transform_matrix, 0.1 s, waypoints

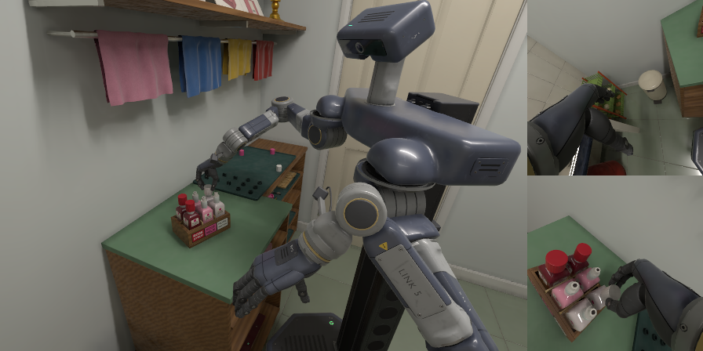R 497 -293 165, 0 0 -100, 92 -40 0, 24, tips 15 27 124, 24 65 125, 6 67 125, -10 43 56, -22 42 51. L 293 294 264, 0 0 -100, -100 0 0, 96, tips 15 12 123, 21 -106 124, 4 -106 125, -13 -107 122, -28 -104 102. Base. Camera 343 619 678, -6 -89 -45, -100 5 4
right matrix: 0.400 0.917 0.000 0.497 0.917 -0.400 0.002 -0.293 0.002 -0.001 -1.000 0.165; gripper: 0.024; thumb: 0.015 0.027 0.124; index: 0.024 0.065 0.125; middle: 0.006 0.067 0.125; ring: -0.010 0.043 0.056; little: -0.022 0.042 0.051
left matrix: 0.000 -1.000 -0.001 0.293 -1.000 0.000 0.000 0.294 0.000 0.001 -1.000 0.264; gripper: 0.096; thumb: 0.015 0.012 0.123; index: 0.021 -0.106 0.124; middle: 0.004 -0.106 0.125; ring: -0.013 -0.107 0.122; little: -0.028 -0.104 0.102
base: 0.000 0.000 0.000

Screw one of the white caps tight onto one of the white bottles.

right matrix: 0.670 0.742 -0.001 0.498 0.742 -0.670 0.002 -0.294 0.001 -0.002 -1.000 0.164; gripper: 0.009; thumb: 0.018 0.050 0.116; index: 0.022 0.053 0.121; middle: 0.006 0.054 0.120; ring: -0.010 0.043 0.055; little: -0.021 0.041 0.051
left matrix: 0.000 -1.000 -0.003 0.293 -1.000 0.000 -0.002 0.294 0.002 0.003 -1.000 0.264
